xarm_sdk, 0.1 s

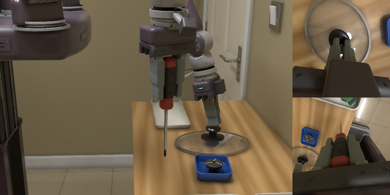R 336 -417 261, -1 0 -100, -90 -44 0, 30. L 504 -98 73, 22 -14 -97, -53 -85 1, 10. Base. Camera 266 -1125 476, 4 95 -31, 100 -4 0
right.set_servo_cartesian([335.9, -417.2, 261.1, 179.8, 0.4, -64.0])
right.set_gripper_position(273)
left.set_servo_cartesian([504.5, -98.0, 73.3, 179.7, -15.0, -32.1])
left.set_gripper_position(91)
base.move(0.0, 0.0, 0.0)

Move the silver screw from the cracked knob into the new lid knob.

right.set_servo_cartesian([335.9, -417.1, 261.4, 179.8, 0.4, -64.0])
right.set_gripper_position(0)
left.set_servo_cartesian([504.5, -98.1, 73.3, 179.6, -15.0, -32.1])
left.set_gripper_position(373)
base.move(0.1, 0.0, 0.0)
